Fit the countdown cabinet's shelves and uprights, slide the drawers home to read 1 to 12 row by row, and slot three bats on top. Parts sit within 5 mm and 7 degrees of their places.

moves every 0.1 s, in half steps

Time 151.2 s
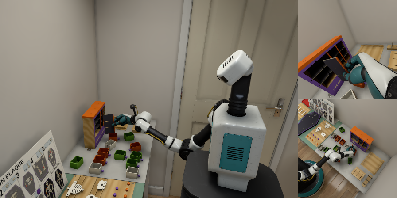C523 R455678552414547478475500597000t515539624i524552625m506552625r490542556l478542551e568684501

R458494487r500502499
hold
R497496498
hold
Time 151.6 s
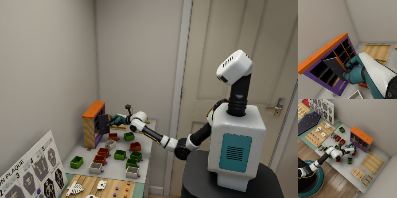C523 R449678550415547476474500596000t515539624i524552625m506552625r490543556l478542551e563682500

hold
R498498499502500508500
R493498500503498517500
R493500500
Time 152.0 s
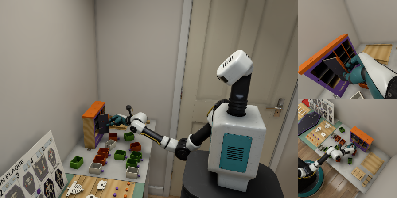C523 R448678550413543477473498596000t515539624i524552625m506552625r490543556l478542551e564683499

R493496500503500507500
R494496498
R494496498
R497496501
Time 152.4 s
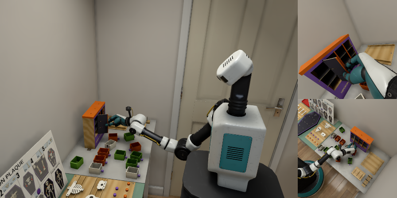C523 R447678551412541477473496596000t515539624i524552625m506552625r490543556l478542551e563682499

R499496502500502500500
R502496501500506500500
R502494497500512500500
R502496489500516500500
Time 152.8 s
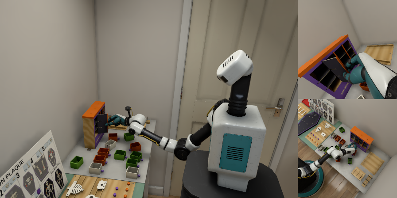C523 R446678551411541480477496597000t515539624i523552625m506553625r490543556l478542551e562682498

R503498485500520500500
R501498484500520500500
R501498484500520500500
R498498484500520500500
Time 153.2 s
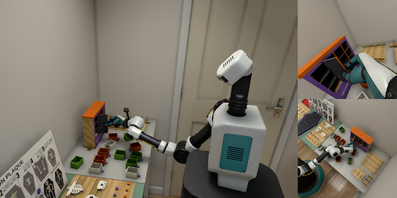C523 R447678549409541492490497599000t515539624i523552625m506553625r490543556l478542551e561683492

R498498484500520500500
R497494486500518500500
R497496486500518500500
R495496482500522500500
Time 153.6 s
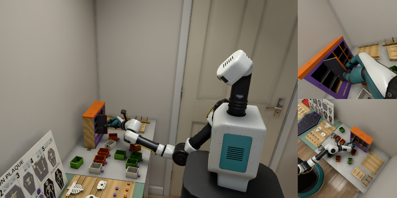C523 R446678547409541504503497600000t515539624i523552625m506553625r490543556l478542551e558682487

R493496478500526500500
R491496482502522501500
R492496487502516501500
hold
